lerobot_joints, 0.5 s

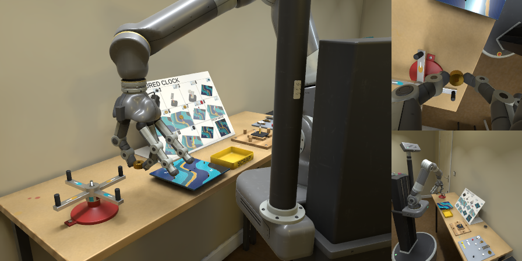R joints -2 21 81 115 -44 74 -155, 202 413 995, 1 1 -100, -67 -74 -1, 22, tips 0 -24 175, 30 127 154, 0 21 177, -30 118 163. Torso joints 672. Base. Camera -596 473 1315, 92 -24 -30, -26 -97 -2
{"j1.pos": -1.6, "j2.pos": 21.0, "j3.pos": 80.9, "j4.pos": 115.4, "j5.pos": -44.3, "j6.pos": 74.0, "j7.pos": -155.5, "grip.pos": 14, "thumb_x.pos": 0.0, "thumb_y.pos": -24.3, "thumb_z.pos": 174.8, "index_x.pos": 30.3, "index_y.pos": 127.3, "index_z.pos": 154.5, "middle_x.pos": 0.0, "middle_y.pos": 20.8, "middle_z.pos": 177.4, "ring_x.pos": -30.3, "ring_y.pos": 118.2, "ring_z.pos": 162.8, "t1.pos": 671.7, "forward.pos": 0.0, "left.pos": 0.0, "turn_left.pos": 0.0}

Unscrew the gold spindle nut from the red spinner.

{"j1.pos": 3.6, "j2.pos": 18.3, "j3.pos": 76.6, "j4.pos": 119.6, "j5.pos": -39.8, "j6.pos": 67.6, "j7.pos": -145.2, "grip.pos": 5, "thumb_x.pos": 0.0, "thumb_y.pos": -12.4, "thumb_z.pos": 170.3, "index_x.pos": 30.3, "index_y.pos": 127.7, "index_z.pos": 154.1, "middle_x.pos": 0.0, "middle_y.pos": 0.0, "middle_z.pos": 169.6, "ring_x.pos": -30.3, "ring_y.pos": 118.3, "ring_z.pos": 161.9, "t1.pos": 671.7, "forward.pos": 0.0, "left.pos": 0.0, "turn_left.pos": 0.0}
